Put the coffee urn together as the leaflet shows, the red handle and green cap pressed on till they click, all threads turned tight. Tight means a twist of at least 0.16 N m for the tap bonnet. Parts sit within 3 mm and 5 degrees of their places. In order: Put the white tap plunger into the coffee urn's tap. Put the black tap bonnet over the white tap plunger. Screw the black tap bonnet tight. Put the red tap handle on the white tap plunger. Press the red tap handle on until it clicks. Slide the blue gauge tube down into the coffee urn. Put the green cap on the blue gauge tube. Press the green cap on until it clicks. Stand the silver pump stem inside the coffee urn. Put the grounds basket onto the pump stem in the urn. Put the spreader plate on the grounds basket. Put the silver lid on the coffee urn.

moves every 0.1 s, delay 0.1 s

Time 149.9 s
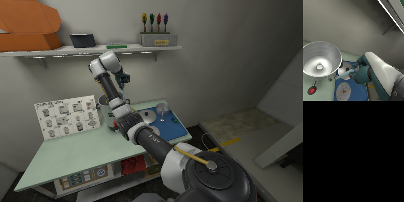C535 R453580397500600501512499599000t515537624i516559625m507545563r490542556l478542551e479586321 E454535

R501496499504500501500
hold
hold
hold
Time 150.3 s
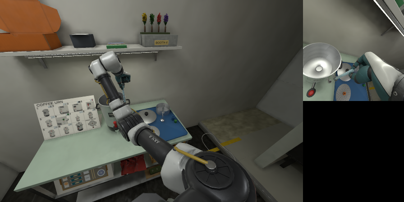C535 R454579397499600505512496599000t515537624i516559625m507545563r490542556l478542551e480587321 E454535

hold
R500501498500500499500
R500503498500500498500
R500505498
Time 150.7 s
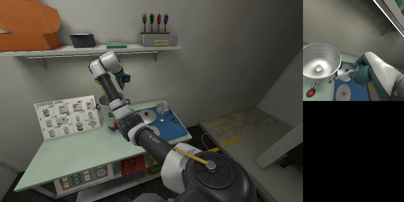C535 R454580397499600505512495599000t515537624i516559625m507545563r490542556l478542551e480588321 E454535

R500504499
R500504499
R500504498
R500505498
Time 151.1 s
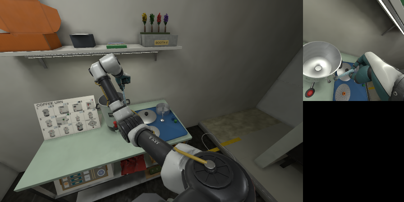C535 R454582397501600505512495599000t515537624i516559625m507545563r490542556l478542551e480589320 E454535

R500505498
R500505498
R500507498
R500498499
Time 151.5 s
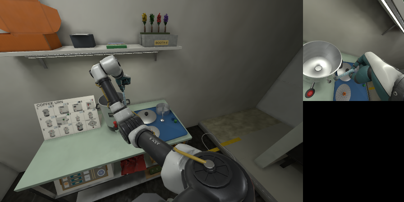C535 R454584398500600505512495599000t515538624i516559625m507545563r490542556l478542551e480590320 E454535

hold
hold
hold
hold
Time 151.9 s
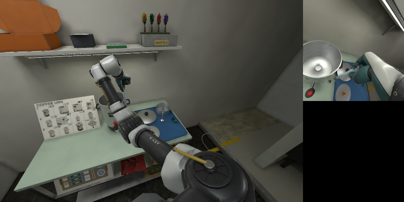C535 R454584398501600505512495599000t515538624i516559625m507545563r490542556l478542551e480590320 E454535

hold
Rt501505498i501494498
Rt500501500i500499500
Rt500498500i500502500
Rt500496500i500504500
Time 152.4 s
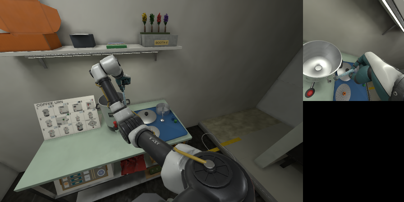C535 R454584397501600505512495599001t515537624i516560625m507545563r490542556l478542551e480590320 E454535

Rt500491500i499508500m500500502r500499502l500499501
Rt500491500m500498506r501497503l500500503
Rt500494500i500503500m500499504r500499506l500499503
Rt500498500m500498505r500499504l501498506
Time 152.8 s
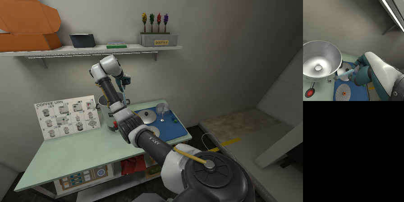C535 R454584397501600505512495599012t515529624i515567626m507545566r490541558l478541552e480590320 E454535

R500494498i500499500m499498504
R500486498m499499504r500500502l500500503
R500482498498500500500r500500502l500500502
R500483498497500500500m500501502r500500502
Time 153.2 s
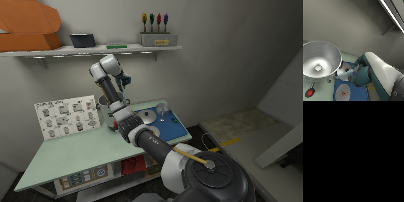C535 R454582397501600505512495599013t515527624i515567626m506542571r490540562l478539558e480589320 E454535

R500489499496500501500r500500502
Rr500500502
Rm500501501
R500498498m500501501
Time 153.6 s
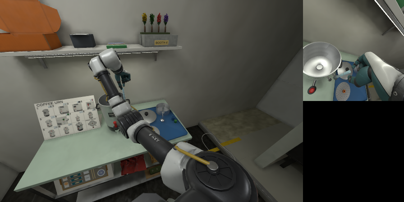C535 R454578397500600500512500599013t515527624i515567626m506543573r490540565l478539559e479584322 E454535

Rt500505500i500495500
hold
Rt500505500i500494500
Rt500504500i501494500
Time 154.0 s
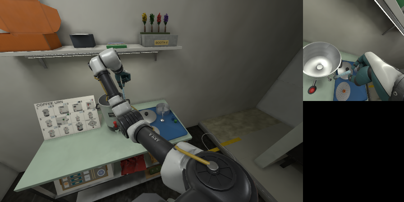C535 R454578397500600500512500599009t515530624i515564626m506544574r490540566l478539559e479584322 E454535

Rt500504500i501494500
Rt500504500i501494500
Rt499504500i500494500
Rt499505500i500494500
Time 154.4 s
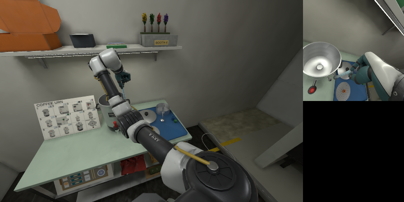C535 R454578397500600500512500599000t515536624i516556626m506544574r490540566l478539559e479584322 E454535

Rt500505500
Rt500505500
Rt501503499i501496499
Rt501505498i501495498m500500498r500501498l501500498
Rm500500497
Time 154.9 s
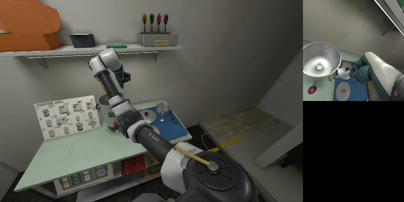C535 R454578397500600500512500599000t515539625i517551626m506544574r490540566l478539559e479584322 E454535

Rm500500497r500500497l501500497
Rm500500497r500500497
Rl500501498
R501500498m500500498
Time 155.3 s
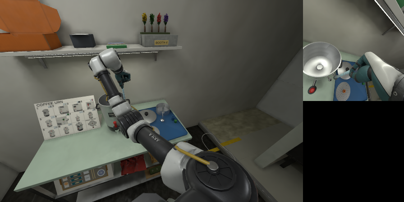C535 R454578397500600500512500599000t515540624i517551625m506544570r490540562l479539556e479584322 E454535

R501502498r500501499
R501506498
R500508499i501496499
R500511499
